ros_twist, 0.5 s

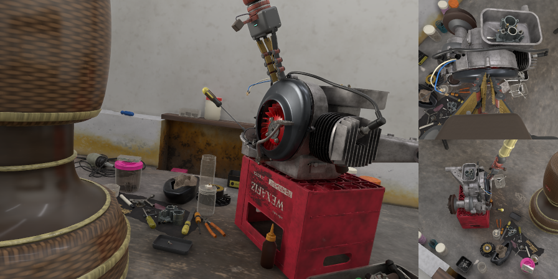R 578 -340 582, 32 -29 -90, -44 -89 13, 8. Camera -237 -807 538, 74 65 -18, 67 -74 10

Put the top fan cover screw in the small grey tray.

twist: {linear: {x: -0.059, y: 0.028, z: -0.007}, angular: {x: -0.06, y: -0.12, z: 0.02}}
gripper: {position: 0.008}
